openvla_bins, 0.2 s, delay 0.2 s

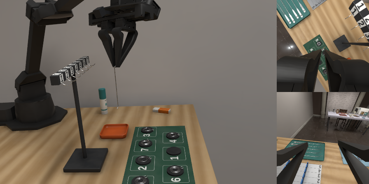R -237 76 -39, 95 30 4, -1 17 -99, 66. L -42 -62 526, -2 100 6, -75 -6 66, 7. Camera 1157, -7 -95 -30

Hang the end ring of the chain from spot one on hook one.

128 128 128 128 128 128 255 111 133 120 129 133 140 7
